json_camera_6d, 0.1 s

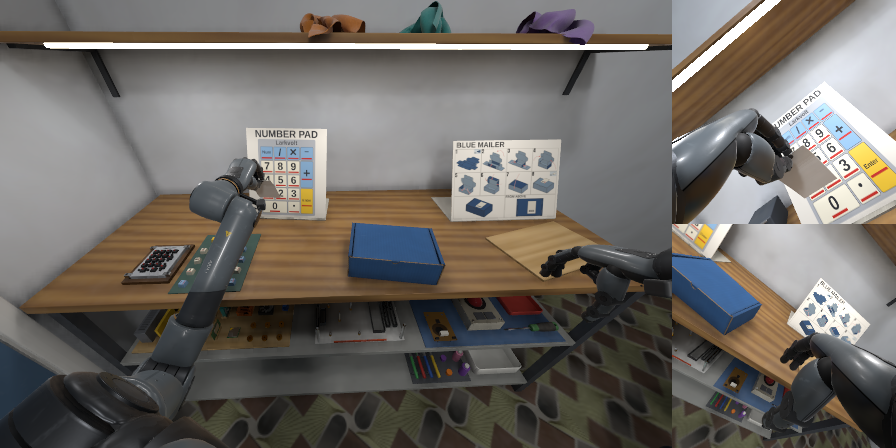R 432 124 414, 1 77 64, 4 -64 76, 75, tips 16 1 124, 28 92 125, 6 92 125, -13 40 66. L -232 -129 673, 3 11 99, -4 99 -11, 0, tips 16 -43 122, 24 -54 124, 6 -54 123, -14 -42 57. Base. Head 24 36. Camera 1359, 0 -81 -58
{"right": {"position": [0.432, 0.124, 0.414], "rotation": [-0.999, -0.023, 0.038, 0.044, -0.643, 0.765], "gripper": 0.075, "thumb": [0.016, 0.001, 0.124], "index": [0.028, 0.092, 0.125], "middle": [0.006, 0.092, 0.125], "ring": [-0.013, 0.040, 0.066]}, "left": {"position": [-0.232, -0.129, 0.673], "rotation": [0.999, 0.034, -0.034, -0.037, 0.994, -0.106], "gripper": 0.000, "thumb": [0.016, -0.043, 0.122], "index": [0.024, -0.054, 0.124], "middle": [0.006, -0.054, 0.123], "ring": [-0.014, -0.042, 0.057]}, "base": [0.000, 0.000, 0.000], "head": [0.421, 0.620]}

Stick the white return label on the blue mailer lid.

{"right": {"position": [0.432, 0.124, 0.414], "rotation": [-0.999, -0.023, 0.038, 0.044, -0.643, 0.764], "gripper": 0.075, "thumb": [0.017, 0.002, 0.124], "index": [0.028, 0.092, 0.125], "middle": [0.006, 0.092, 0.125], "ring": [-0.013, 0.041, 0.066]}, "left": {"position": [-0.186, -0.120, 0.661], "rotation": [0.999, 0.037, -0.040, -0.041, 0.993, -0.107], "gripper": 0.000, "thumb": [0.019, -0.061, 0.114], "index": [0.023, -0.041, 0.118], "middle": [0.006, -0.045, 0.118], "ring": [-0.013, -0.042, 0.057]}, "base": [0.000, 0.000, 0.000], "head": [0.418, 0.622]}
